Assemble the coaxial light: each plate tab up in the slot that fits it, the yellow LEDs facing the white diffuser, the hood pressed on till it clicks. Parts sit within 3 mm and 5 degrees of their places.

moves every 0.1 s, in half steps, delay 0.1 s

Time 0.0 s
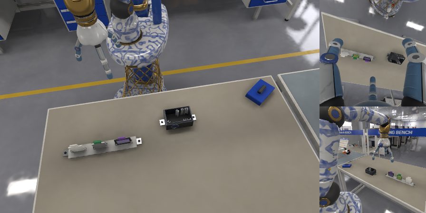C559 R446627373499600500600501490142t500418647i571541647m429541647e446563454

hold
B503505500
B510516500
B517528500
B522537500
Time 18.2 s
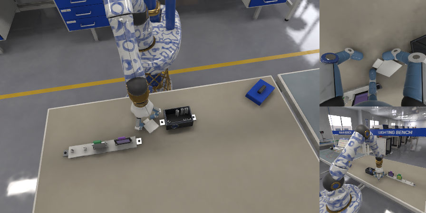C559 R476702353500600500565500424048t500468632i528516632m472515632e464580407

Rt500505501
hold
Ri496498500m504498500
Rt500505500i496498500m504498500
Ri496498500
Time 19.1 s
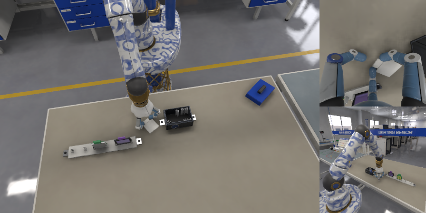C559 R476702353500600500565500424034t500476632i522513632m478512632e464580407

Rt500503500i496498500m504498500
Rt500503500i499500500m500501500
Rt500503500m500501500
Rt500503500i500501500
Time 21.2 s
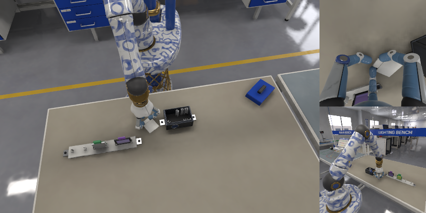C559 R476702353500600500565500424023t500490632i521512632m480512632e464580407

Rt500503501
Rt500503501
Rt500504500
Rt500499500i499499500m501499500
Rt500500499i497498499m503498499
Rt500501498i495497498m505497498
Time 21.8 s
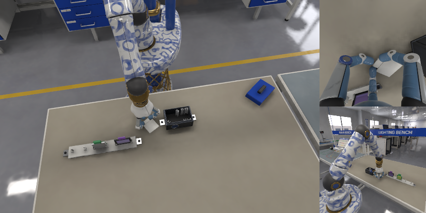C559 R476702353500600500565500424020t500494632i521512632m480512632e464580407

hold
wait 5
R499498502t500501499i493498497m507497497
R499492502i493497497
R500486500
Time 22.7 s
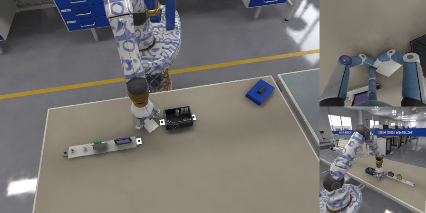C559 R476702353500600500565500424018t500495630i521510631m480509631e464580407

R500482500t500501500
R500480500
R498480499
R498480499
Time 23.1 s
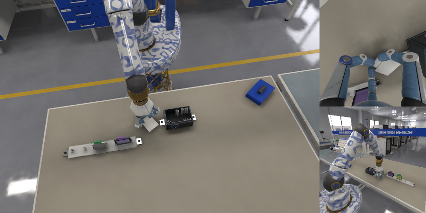C559 R476698353500600500564500424016t500496629i521509631m480508631e464578409

R500480500
R502480501
R500478500
R500474500
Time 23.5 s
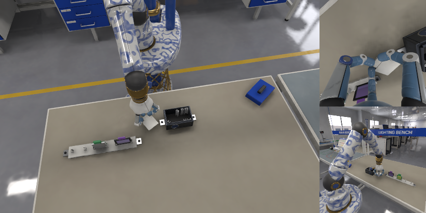C559 R476695353500600500564500424016t500496629i521509631m480508631e464577411

R499472502
R500474500
R500476500
R500486500
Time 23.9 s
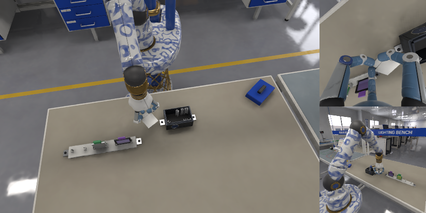C559 R476688353500600500564500424016t500496629i521509631m480508631e464574414

R500494500
hold
hold
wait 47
R500478500
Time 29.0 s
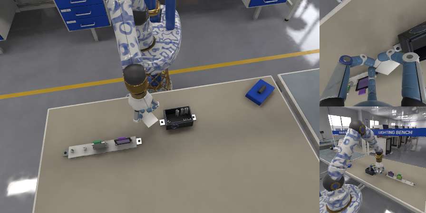C559 R476687353500600500564500424016t500496629i521509631m480508631e464574415

R498456499500502500500
R492440498500512500500
R487440496502522501500
R480454491504532501500
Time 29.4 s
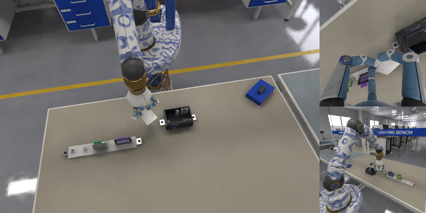C559 R476681353500600500563500423016t500496629i521509631m480508631e465571419

R476474490506536502500
R476488488506538502500
R476492488506538502500
R476494490504540501500
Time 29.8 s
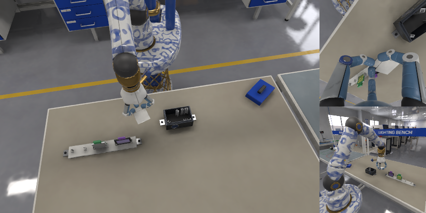C559 R471673351499600503541503409016t500496629i521509631m480508631e465571420

R474496490504540501500
R476498490504538501500
R476496490506538502500
R476496490506540502500
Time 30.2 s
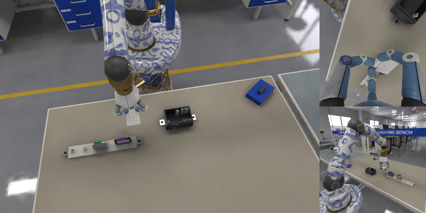C559 R466672349500600506513506401016t500496629i521509631m480508631e464572417

R474496490506540500500
R476496490504538499500
R474496490504538499500
R476498490504538499500
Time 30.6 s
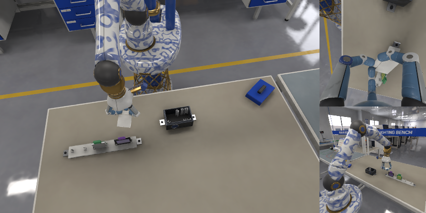C559 R461671347501599510488510401016t500496629i521509631m480508631e463574414

R474496490504538499500
R476496490503538499500
R473496491503538499500
R473496491503538497500
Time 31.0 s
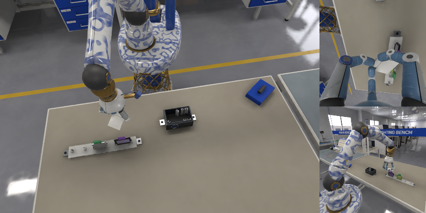C559 R456670345505599512461513409016t500496629i521509631m480508631e462577411

R473496491505538497500
R476496490505538497500
R476496490503538497500
R476496490501540496500
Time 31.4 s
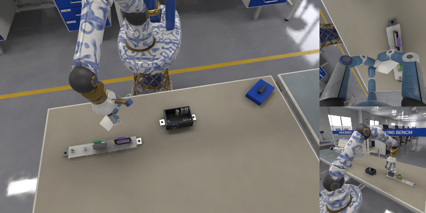C559 R450670343511599513435517426016t500496629i521509631m480508631e459579409

R475496492503538497500
R473496491503538497500
R474496490501538496500
R473496491501540496500
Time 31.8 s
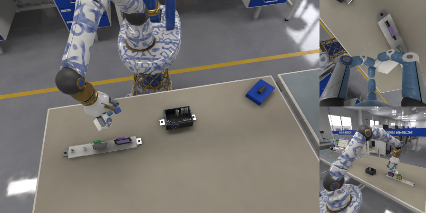C559 R445669341517598511418520447016t500496629i521509631m480508631e457580407

R475496492502538494500
R475496492502538494500
R475496492501538496500
R475496492501538496500
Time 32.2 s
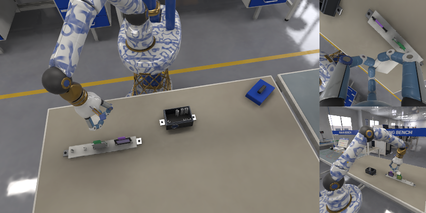C559 R440668339523597507407524472016t500496629i521509631m480508631e454582407

R476496490499538496500
R473496491499538496500
R473496491499540496500
R475496492499540496500
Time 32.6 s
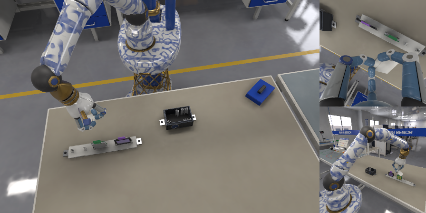C559 R435667337526596500404526499016t500496629i521509631m480508631e452582407

R475496492499538496500
R475496492499538496500
R475496492499538496500
R475496492497538495500
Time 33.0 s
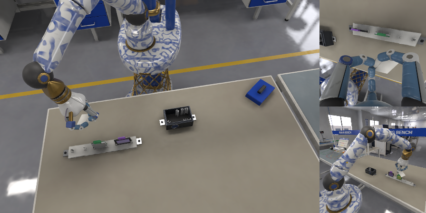C559 R430667335528596492408530526016t500496629i521509631m480508631e450582407

R475494492497540497500
R477494493497540497500
R477496493497540497500
R475496492497538495500
